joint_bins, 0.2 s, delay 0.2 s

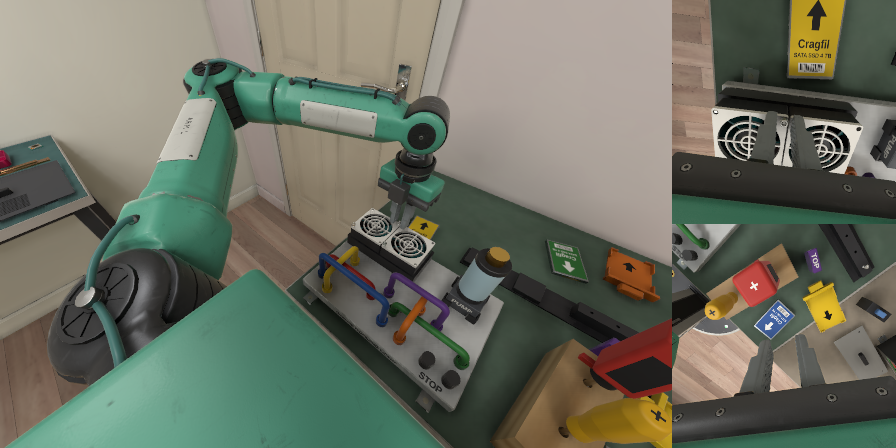R joints 120 50 -81 120 -56 107 15, 404 -207 284, 0 0 -100, 88 -48 0, 25. L joints 106 51 -99 120 101 -89 -115, 489 214 93, 0 0 -100, -4 -100 0, 16. Torso joints 479. Base. Camera 114 55 471, 51 48 -71, 68 -73 0

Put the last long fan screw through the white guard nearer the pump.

124 129 127 127 123 127 124 57 130 127 130 125 132 125 126 36 128 128 128 128
